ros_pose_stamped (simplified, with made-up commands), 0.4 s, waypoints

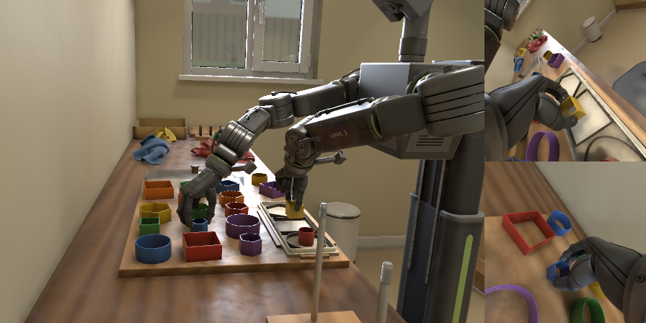R 604 148 50, 0 0 -100, 93 37 0, 31, tips 12 17 105, 20 60 106, 5 60 106, -8 34 56, -18 32 50. L 379 130 81, 0 0 -100, 0 100 0, 30, tips 13 -18 104, 20 -60 105, 5 -61 105, -9 -36 47, -18 -35 42. Base. Camera 653 1009 388, -16 -96 -22, -99 15 4
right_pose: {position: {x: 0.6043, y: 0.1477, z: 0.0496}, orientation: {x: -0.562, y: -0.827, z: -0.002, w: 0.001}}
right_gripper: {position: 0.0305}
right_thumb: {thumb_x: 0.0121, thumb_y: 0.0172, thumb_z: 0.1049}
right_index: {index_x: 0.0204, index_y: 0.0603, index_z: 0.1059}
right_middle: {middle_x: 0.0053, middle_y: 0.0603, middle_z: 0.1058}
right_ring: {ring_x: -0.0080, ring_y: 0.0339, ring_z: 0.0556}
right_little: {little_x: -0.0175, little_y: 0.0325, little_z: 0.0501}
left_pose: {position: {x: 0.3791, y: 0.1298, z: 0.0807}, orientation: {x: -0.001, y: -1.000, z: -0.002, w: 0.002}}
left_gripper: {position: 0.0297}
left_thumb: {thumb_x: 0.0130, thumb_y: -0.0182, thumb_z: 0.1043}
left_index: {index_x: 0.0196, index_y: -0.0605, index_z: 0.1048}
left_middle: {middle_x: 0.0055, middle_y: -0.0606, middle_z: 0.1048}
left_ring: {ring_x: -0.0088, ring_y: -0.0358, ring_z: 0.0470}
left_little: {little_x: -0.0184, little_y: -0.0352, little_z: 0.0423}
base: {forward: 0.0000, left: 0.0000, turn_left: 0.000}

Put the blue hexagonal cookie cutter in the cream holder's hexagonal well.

right_pose: {position: {x: 0.6044, y: 0.1473, z: 0.0474}, orientation: {x: -0.562, y: -0.827, z: -0.002, w: 0.000}}
right_gripper: {position: 0.0148}
right_thumb: {thumb_x: 0.0141, thumb_y: 0.0298, thumb_z: 0.1020}
right_index: {index_x: 0.0193, index_y: 0.0569, index_z: 0.1049}
right_middle: {middle_x: 0.0054, middle_y: 0.0570, middle_z: 0.1037}
right_ring: {ring_x: -0.0080, ring_y: 0.0339, ring_z: 0.0525}
right_little: {little_x: -0.0175, little_y: 0.0325, little_z: 0.0481}
left_pose: {position: {x: 0.3788, y: 0.1299, z: 0.0560}, orientation: {x: -0.001, y: -1.000, z: -0.002, w: 0.002}}
left_gripper: {position: 0.0149}
left_thumb: {thumb_x: 0.0136, thumb_y: -0.0291, thumb_z: 0.1022}
left_index: {index_x: 0.0190, index_y: -0.0546, index_z: 0.1037}
left_middle: {middle_x: 0.0053, middle_y: -0.0559, middle_z: 0.1036}
left_ring: {ring_x: -0.0090, ring_y: -0.0360, ring_z: 0.0470}
left_little: {little_x: -0.0181, little_y: -0.0352, little_z: 0.0422}
base: {forward: -0.0001, left: -0.0002, turn_left: 0.000}
